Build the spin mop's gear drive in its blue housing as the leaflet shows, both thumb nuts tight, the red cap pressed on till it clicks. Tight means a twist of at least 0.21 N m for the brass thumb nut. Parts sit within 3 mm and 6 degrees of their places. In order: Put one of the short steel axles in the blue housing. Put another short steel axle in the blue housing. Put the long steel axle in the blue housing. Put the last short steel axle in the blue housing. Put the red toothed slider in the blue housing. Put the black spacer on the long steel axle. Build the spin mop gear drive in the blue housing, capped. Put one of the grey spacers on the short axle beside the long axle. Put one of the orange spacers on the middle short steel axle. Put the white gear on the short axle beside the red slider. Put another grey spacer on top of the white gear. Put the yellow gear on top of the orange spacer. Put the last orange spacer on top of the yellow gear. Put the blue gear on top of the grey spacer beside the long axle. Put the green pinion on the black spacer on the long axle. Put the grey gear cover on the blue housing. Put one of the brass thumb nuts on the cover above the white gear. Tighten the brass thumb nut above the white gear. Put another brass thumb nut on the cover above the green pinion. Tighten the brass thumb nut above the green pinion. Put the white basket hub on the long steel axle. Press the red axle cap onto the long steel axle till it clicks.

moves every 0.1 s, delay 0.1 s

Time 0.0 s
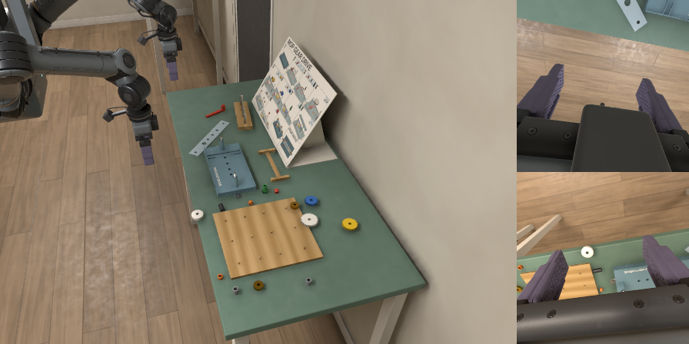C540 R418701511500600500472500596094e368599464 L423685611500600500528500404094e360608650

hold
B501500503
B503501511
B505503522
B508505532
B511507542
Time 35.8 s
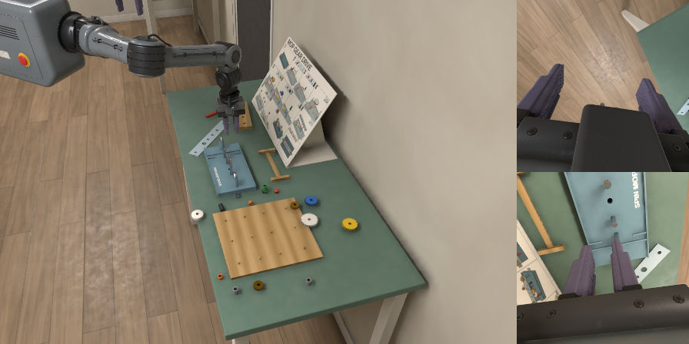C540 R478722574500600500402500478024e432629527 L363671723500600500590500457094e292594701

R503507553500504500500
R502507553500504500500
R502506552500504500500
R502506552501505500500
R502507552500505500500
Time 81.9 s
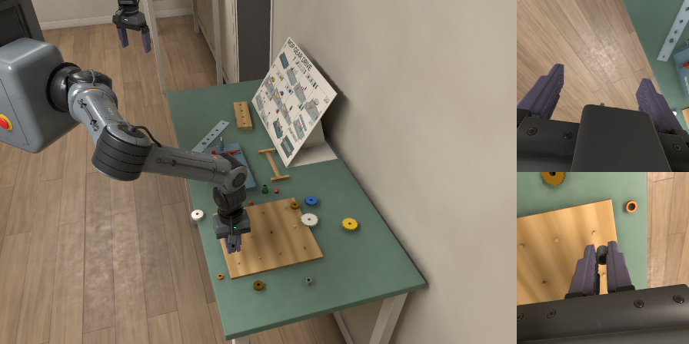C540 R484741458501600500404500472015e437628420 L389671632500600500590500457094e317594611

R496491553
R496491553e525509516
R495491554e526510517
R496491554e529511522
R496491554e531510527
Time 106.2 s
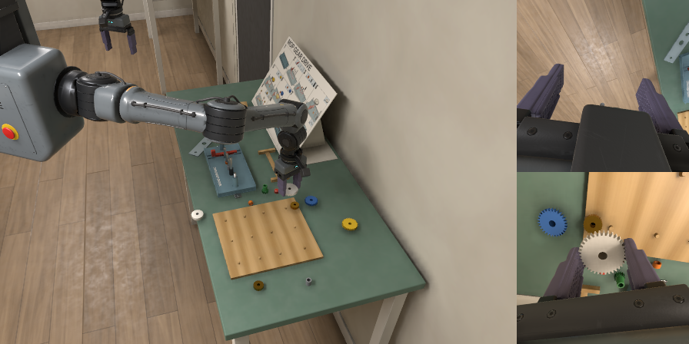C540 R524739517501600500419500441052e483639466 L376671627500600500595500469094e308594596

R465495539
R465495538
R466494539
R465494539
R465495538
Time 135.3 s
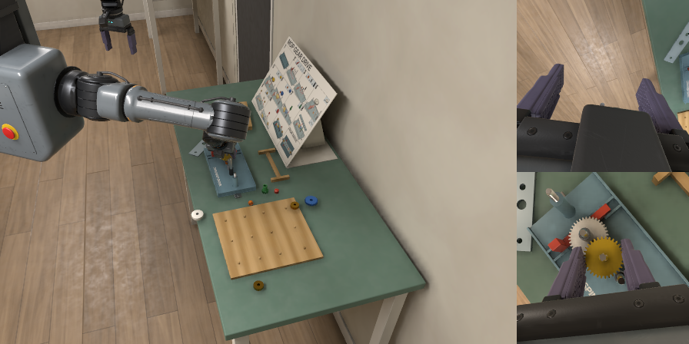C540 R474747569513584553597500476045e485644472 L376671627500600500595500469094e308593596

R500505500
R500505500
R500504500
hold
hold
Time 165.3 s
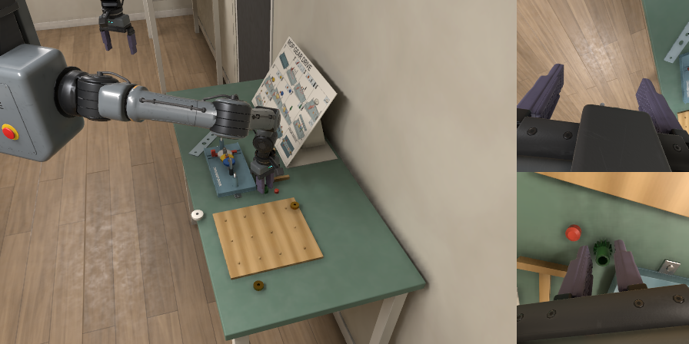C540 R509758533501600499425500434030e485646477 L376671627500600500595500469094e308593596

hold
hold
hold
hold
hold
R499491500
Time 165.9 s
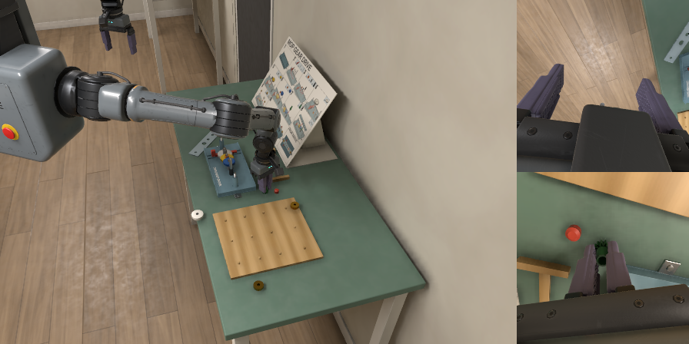C540 R509758533501600499425500434015e485646477 L376671627500600500595500469094e308593596

R498481501
R492471505500503500500
R483465510500507501500
R474467516500511501500
R467473520500514500500
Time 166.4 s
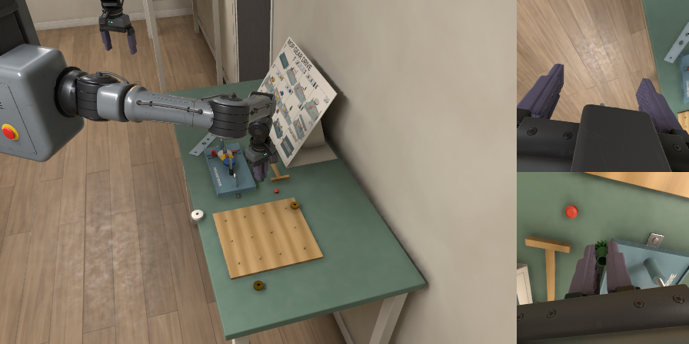C540 R501742537501600500419501442015e485642473 L376671627500600500595500469094e308593596

R463477522500515500500
R463478522500515501500
R465479521499514501500e503498516
R468482519499513501500e503498517
R476492515500510501500e503500514
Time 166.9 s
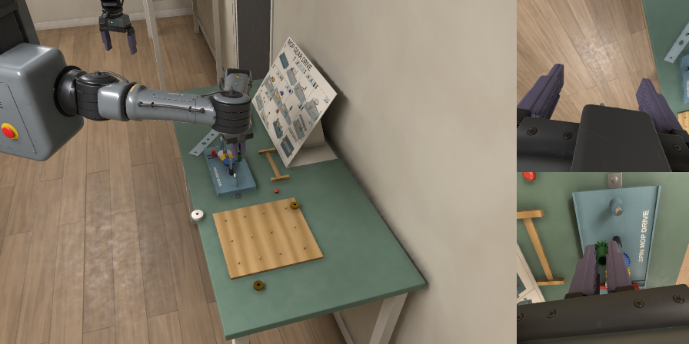C540 R482730549501600500406500466015e486641480 L376671627500600500595500469094e308593596

R484503508500506500500e502502511
R492506504500503500500
R498505502
hold
hold
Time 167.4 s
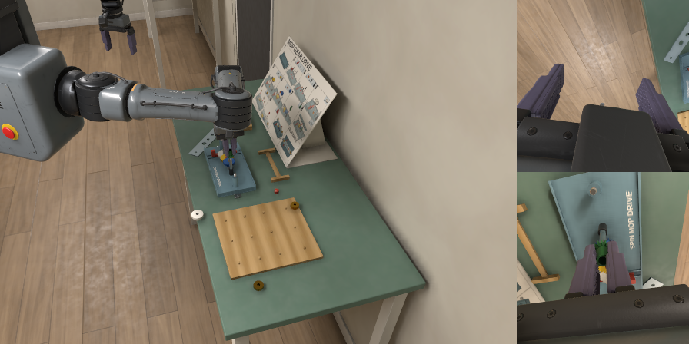C540 R478732551500600499404500472015e486642483 L376671627500600500595500469094e308593596

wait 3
R500501500
R500503500
R500504500
R500503501
R500503501
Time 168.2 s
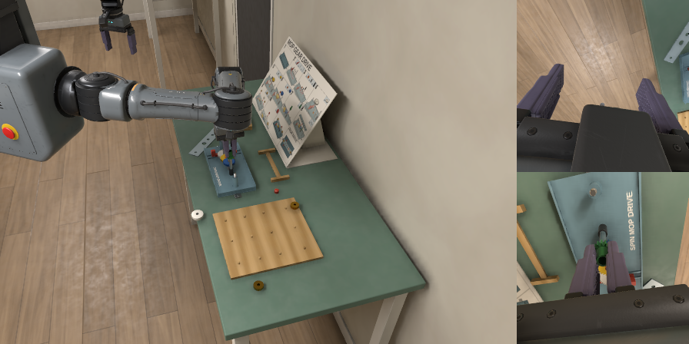C540 R478733551500600499404500472015e486642483 L376671627500600500595500469094e308593596

R500503500
R500503500
R500503500
hold
hold
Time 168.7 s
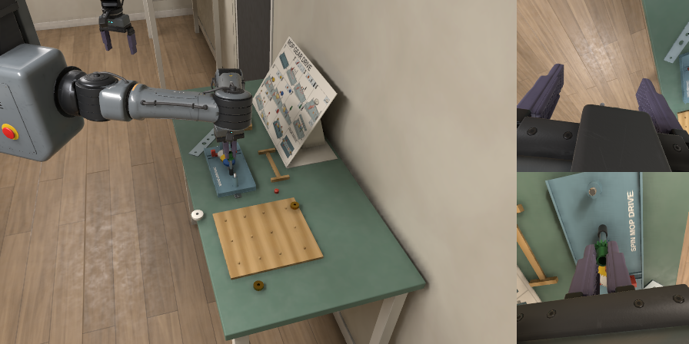C540 R478735551500600500404500472015e486643484 L376671627500600500595500469094e308593596

hold
R500505499
R500511499
R500517500
R500520501
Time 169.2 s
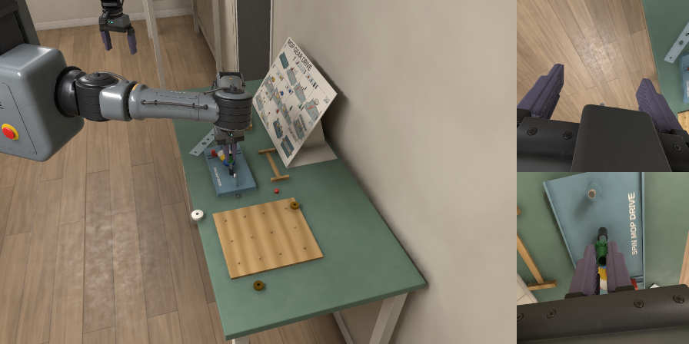C540 R478739551500600499404500472015e486644484 L376671627500600500595500469094e308593596

R500517500
R500511500
R500506500
R500503500500500500510
hold
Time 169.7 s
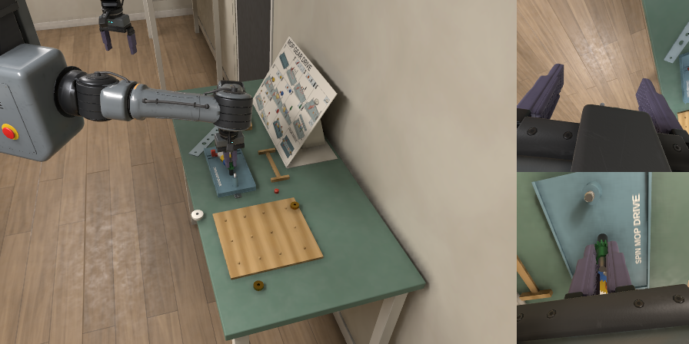C540 R478745551500600499404500472015e486645486 L376671627500600500595500469094e308593596

hold
hold
hold
hold
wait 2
R500491500
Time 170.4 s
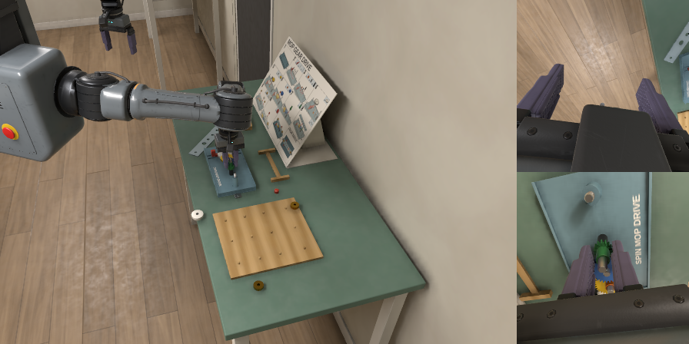C540 R478745551500600499404500472025e486645486 L376671627500600500595500469094e308593596

R500480501
R500466502
R499458503500501500535
R496463510500503500500
R494474517500506500500
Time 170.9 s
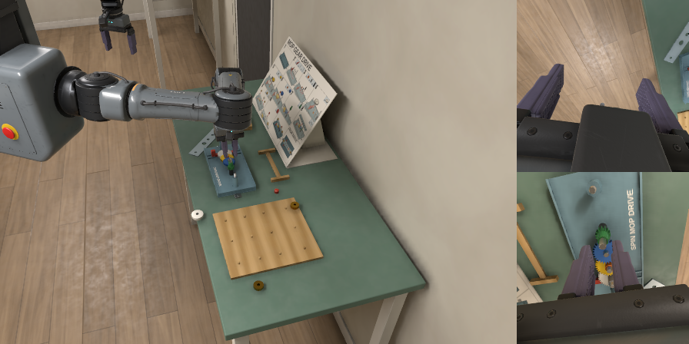C540 R477729552501600500404501473025e486642484 L376671627500600500595500469094e308593596

R492480521500507500500e501491521 Le501500500
R488489529499509500500e500489532
R485500540500513501500e499489545 Le501500500
R482510546500515501500e495487551 Le501500500
R483512546500515500500e490485554
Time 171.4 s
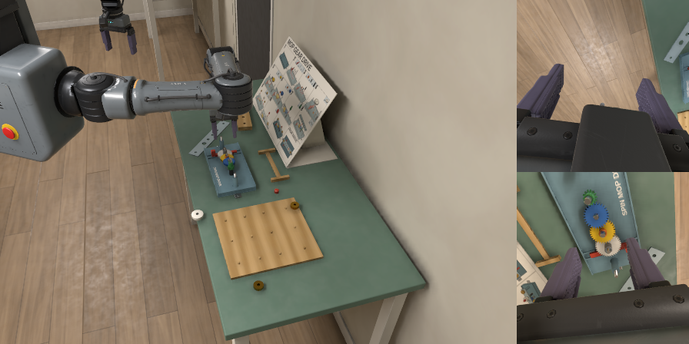C540 R471724569500600500400500492060e486636504 L376671627500600500595500469094e308593596

R483513545500514500500e487488552
R484513545500514500500e484497550
R483514545500515500500e483504546
R482515545501515500500
R483514545501514500500
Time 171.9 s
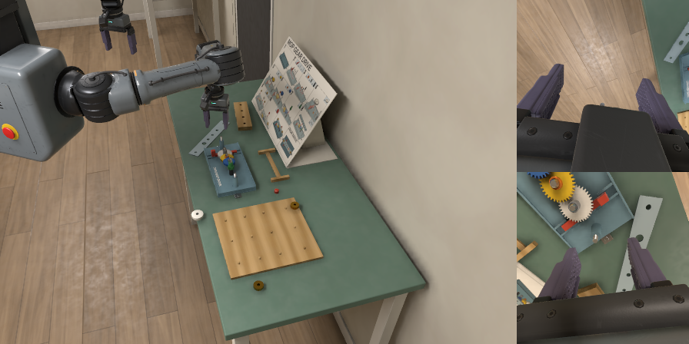C540 R461732594500600499402500521060e476635532 L376671627500600500595500469094e308593596

R484514544500514500500
R485519539500513500500
R488524530501510499500
R493526518501506499500
R497524508
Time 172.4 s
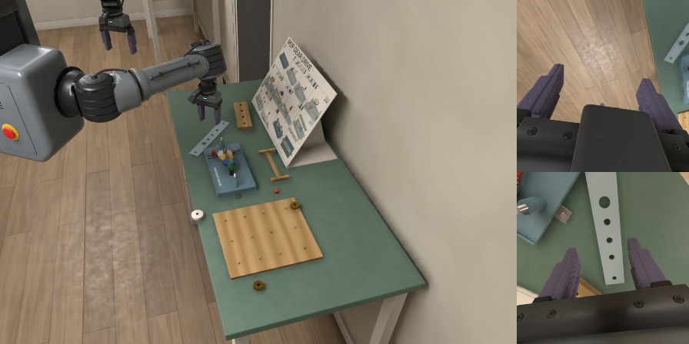C540 R453742615500600499409500542060e463644550 L376671627500600500595500469094e308593596

R500516502500501500500
R500508501
R501503500
hold
hold
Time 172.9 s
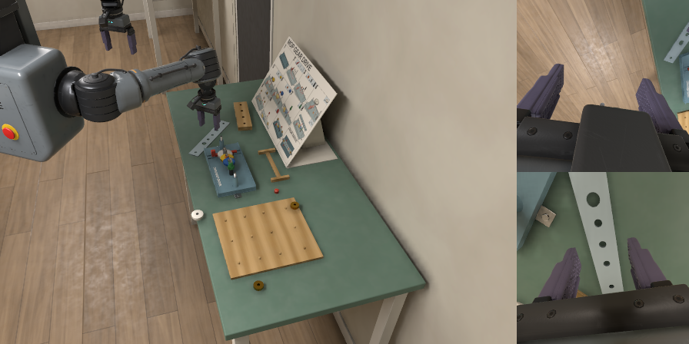C540 R453748616500600499410500544060e461647551 L376671627500600500595500469094e308593596

hold
R501510501e497503501
R501521501500499500500e493508505
R500526500
R500525500
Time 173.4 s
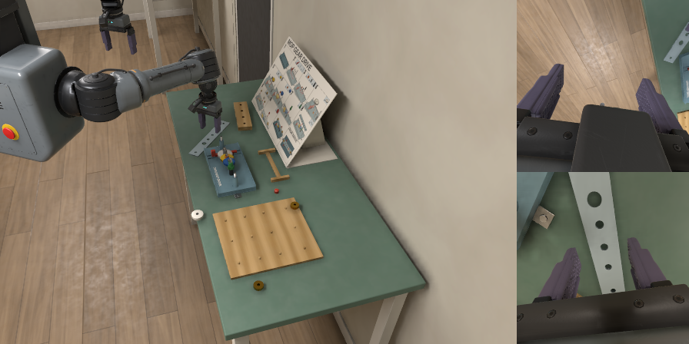C540 R453754616500600499410500543060e458650553 L376671627500600500595500469094e308593596

R501518499
R500509500
hold
hold
R500500500500500500460
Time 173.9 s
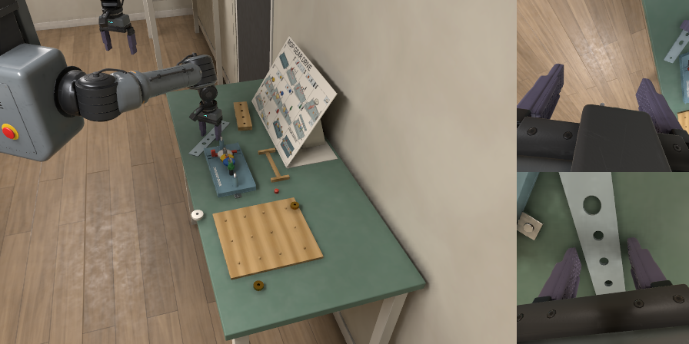C540 R453761616500600499410500543060e457654553 L376671627500600500595500469094e308593596

R500500500500500500460
R500500500500500500460
hold
hold
R500500500500500500460
R500500500500500500490
R500500500500500500490
R500500500500500500490
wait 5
R500490500
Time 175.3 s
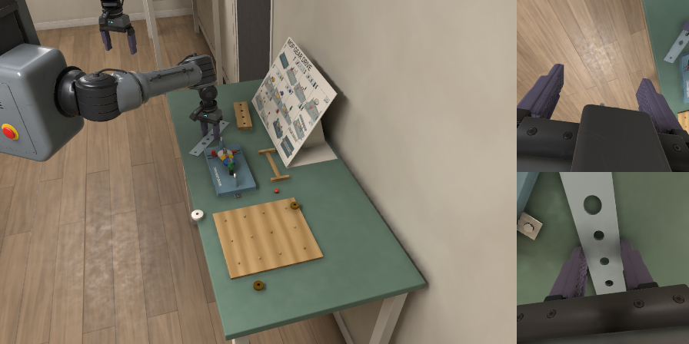C540 R453761616500600499410500543043e457654553 L376671627500600500595500469094e308593596

R500478499
R502464496500498500500
R504455491500496500500
R509457480500492500500e524469477
R512465468500487500500
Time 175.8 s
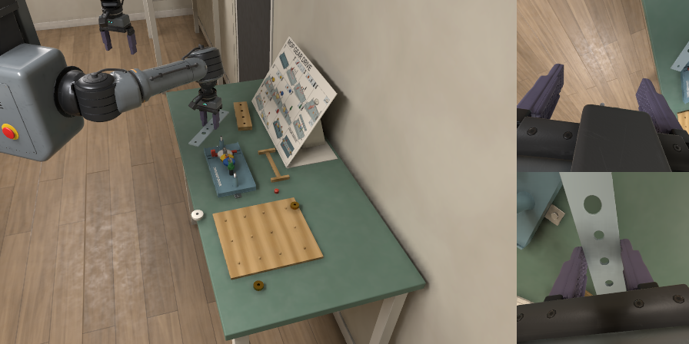C540 R455742612501600500407500537043e466641546 L376671627500600500595500469094e308593596

R515476460499484501500
R517486457499483501500
R517492456499483500500
R517494456500482500500
R517494457500482500500
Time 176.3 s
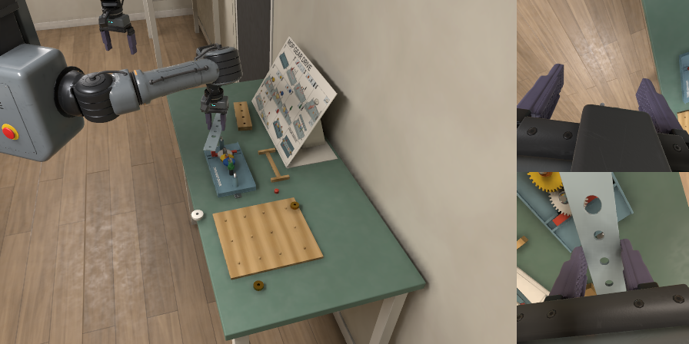C540 R464734588500600500400500505043e480635523 L376671627500600500595500469094e308593596

R517494457500483500500
R516494457499483500500
R515496460499484500500e508497460
R511504471500488500500
R507511483500493500500
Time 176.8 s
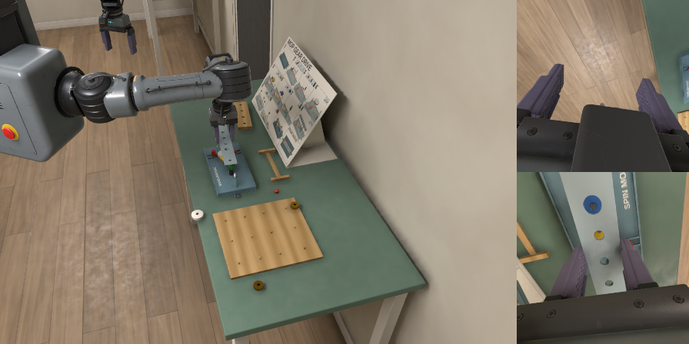C540 R473733566500600500404500474043e486634501 L376671627500600500595500469094e308593596

R503510492499497500500
R501506498
hold
hold
R500500500
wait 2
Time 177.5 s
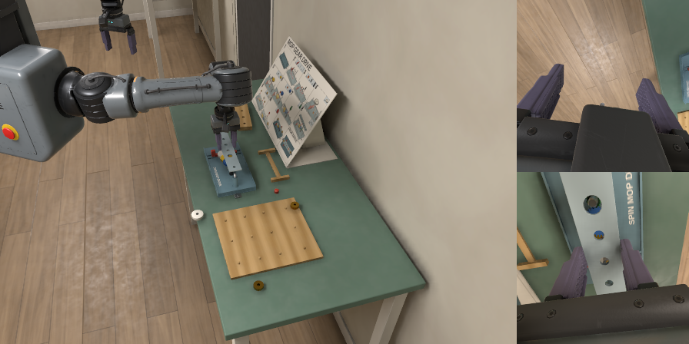C540 R474735565500600499404500472043e486636500 L376671627500600500595500469094e308593596

R500501500
R501502500500499500500
R501503500
R500505500
R500505500
R500505500
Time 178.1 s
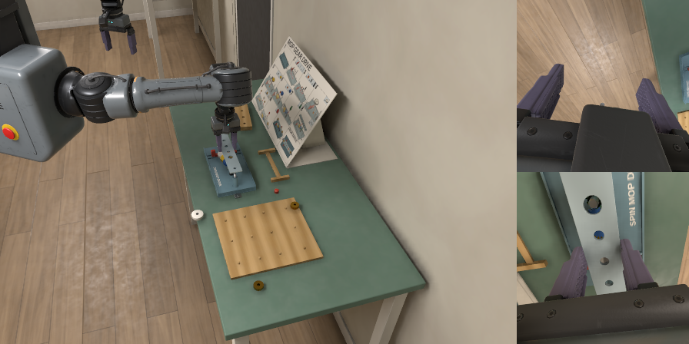C540 R474737565500600499404500471043e486636500 L376671627500600500595500469094e308593596

R500505500
R500505500
R500505500
R500505500
R500505500
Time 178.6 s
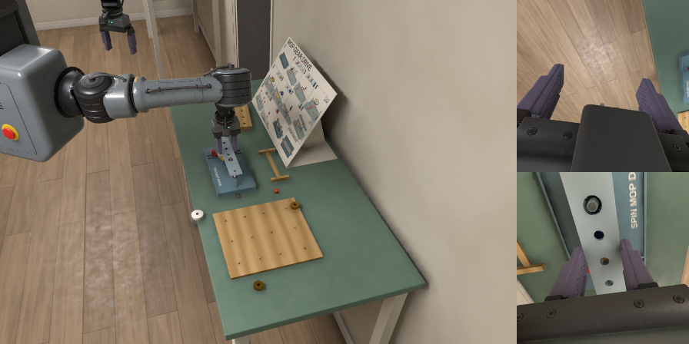C540 R474740565500600499404500471043e486637501 L376671627500600500595500469094e308593596

R500505500
R500505500
R500505500
R501505500
R501505500
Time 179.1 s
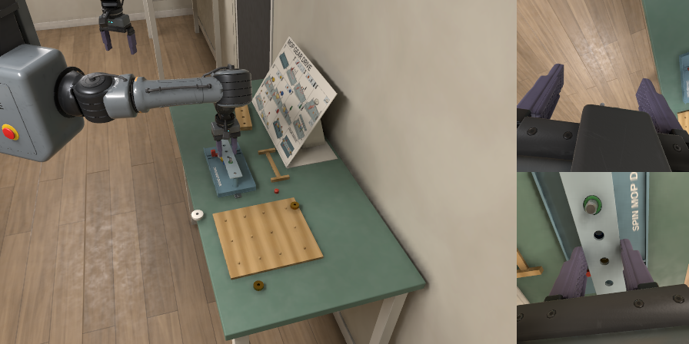C540 R474743565500600499404500471043e486638502 L376671627500600500595500469094e308593596

R500505500
R499505500
R500504500
R500502500
hold
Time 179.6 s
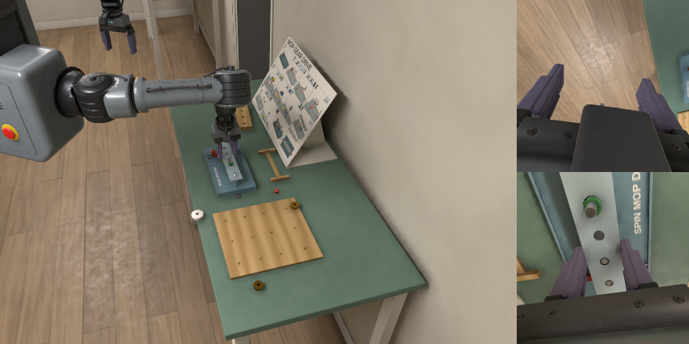C540 R474745565500600499404500471043e486639503 L376671627500600500595500469094e308593596

hold
R500501500500500500510
hold
hold
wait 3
R500494500
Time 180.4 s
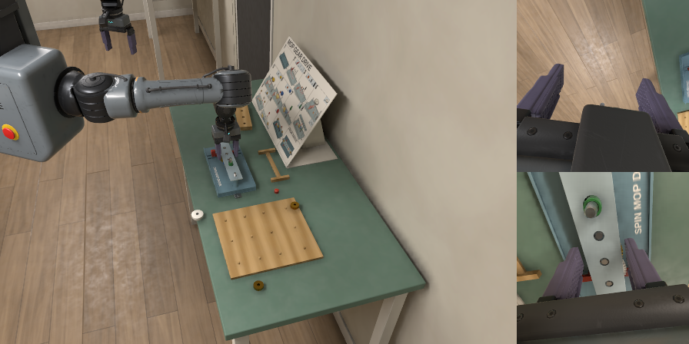C540 R474745565500600499404500471053e486639503 L376671627500600500595500469094e308593596

R500485499
R502477491500496500491
R505472478500489500500
R508477464500483500500
R510490455500478500500
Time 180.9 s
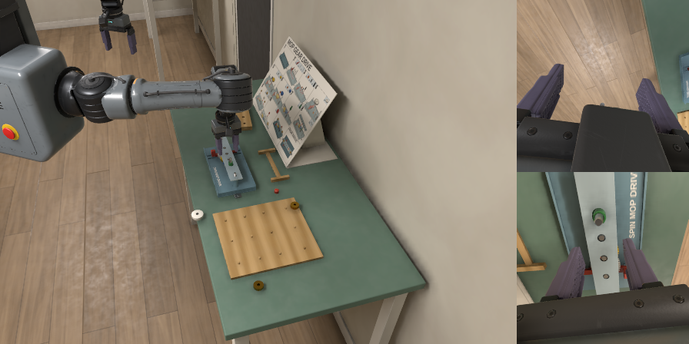C540 R476734556500600500410500457044e487637489 L376671627500600500595500469094e308593596

R510500451500476500500
R510504450500476500500
R510504450499475500500
R510504449499475500500
R511504450500475500500e480501450
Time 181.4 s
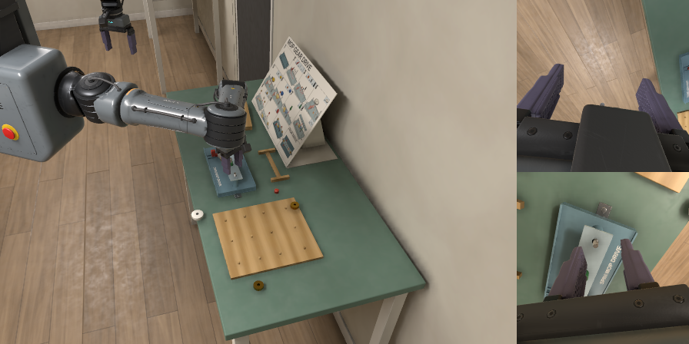C540 R482735528500600500439500421044e481643459 L376671627500600500595500469094e308593596

R511504449500475500500e479489455
R511503450500475499500e477486459
R511502450500476499500
R511503450500476500500
R511504450500475500500
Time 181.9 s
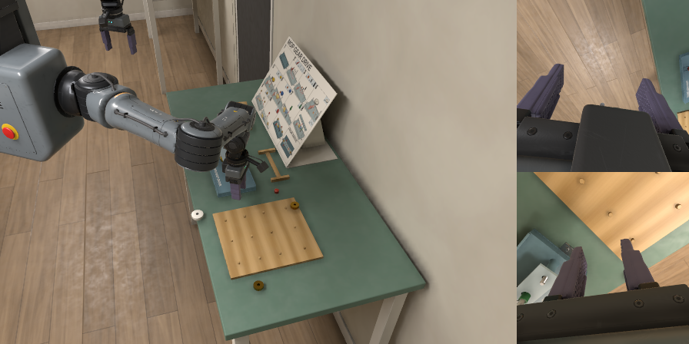C540 R488737500500600500482500402044e467638436 L376671627500600500595500469094e308593596

R511503450500475500500e473492472
R510503450500475500500e474491476
R510504450500475499500e475488479
R511503450500475499500e478490484
R511503450500475500500e481489487
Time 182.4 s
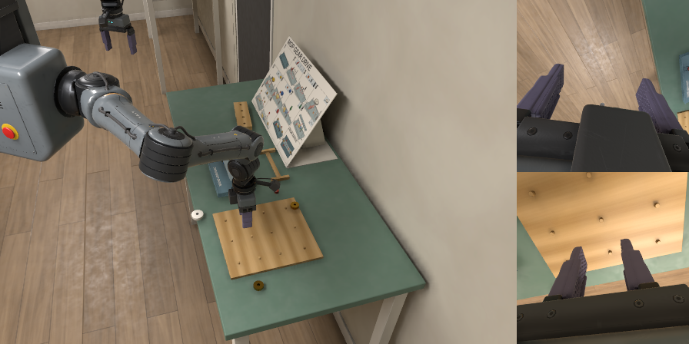C540 R494739472500600500530500404044e453632423 L376671627500600500595500469094e308593596

R511503450500475500500e484487490
R511503450500475500500e486488492
R511503450500475499500e489489495
R510504451500476499500e494490498
R510506453500477500500e497493499
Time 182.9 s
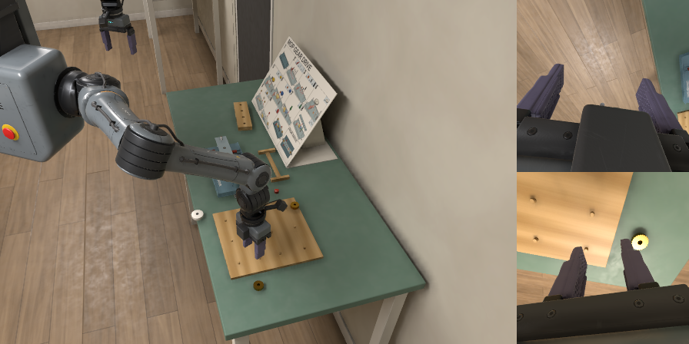C540 R500740444500600501570500429044e447625419 L376671627500600500595500469094e308593596

R508511463500481500500
R505517479499489500500
R502517491499495499500
R500511498
R499505499500500500500
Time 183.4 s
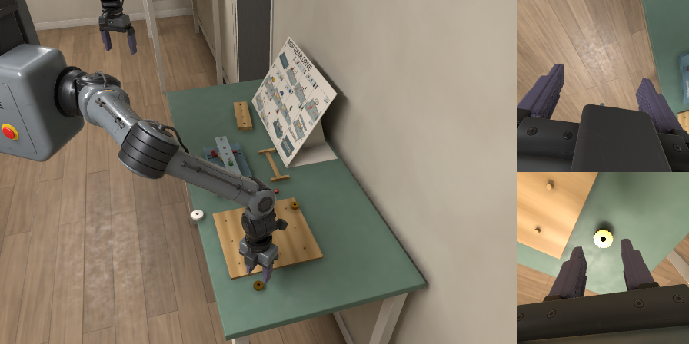C540 R503748433500600500583500444044e449627421 L376671627500600500595500469094e308593596

hold
hold
hold
R500510500
R500520500
R500525501e507518503
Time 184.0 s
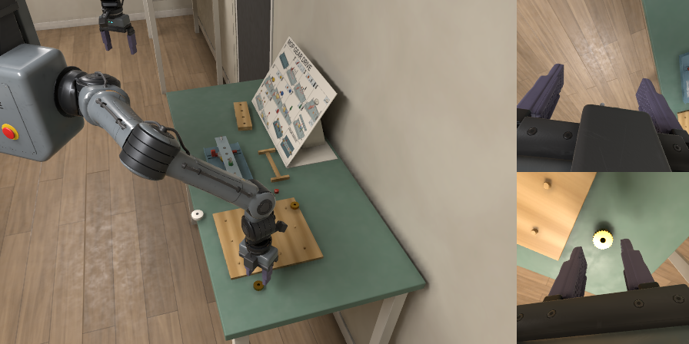C540 R503751433500600500582500443044e451630421 L376671627500600500595500469094e308593596

R500525500e505518502
R500518500
R500508500
R500502500
hold
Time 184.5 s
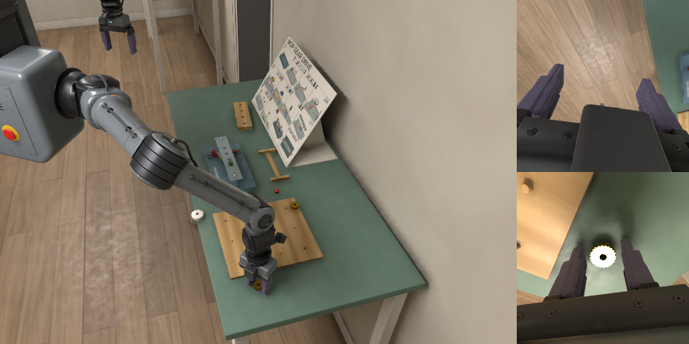C540 R503760433500600501582500443044e453636422 L376671627500600500595500469094e308594596

hold
R500500500500500500460
R500500500500500500460
R500500500500500500460
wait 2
R500500500500500500466
hold
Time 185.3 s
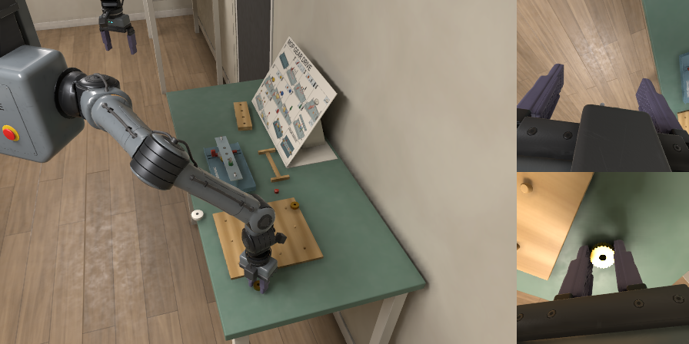C540 R503760433500600501582500443029e452636422 L376671627500600500595500469094e308594596

hold
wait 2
R500490500
R500478502500499500500
R498467511500496500500
R495462522500491500500e491475497
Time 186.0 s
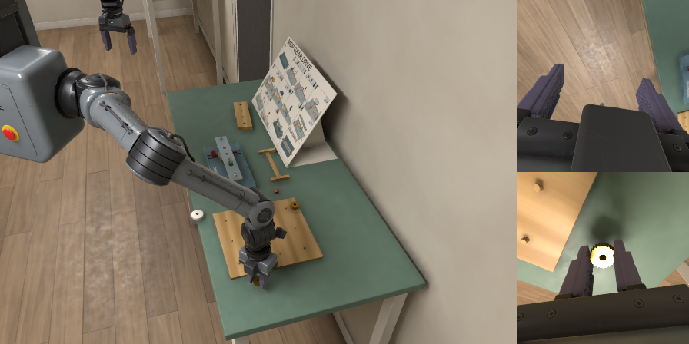C540 R502751435501600500584500446028e450629421 L376671627500600500595500469094e308594596

R492469533500487500500e496481500
R491481541500484501500e503488504
R490491546500482501500e510495508
R490495546500482500500e512498509
R490495546501482500500e513499510
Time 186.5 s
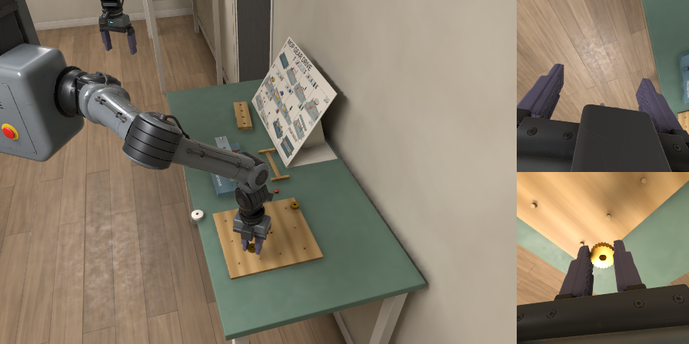C540 R497741457500600500596500474028e452623424 L376671627500600500595500469094e308593596

R489495545500482500500e514500511
R489496545500482500500e516502513
R490496546500482500500e518503515
R490495545500482500500e519505517
R490496545500482501500e521508519
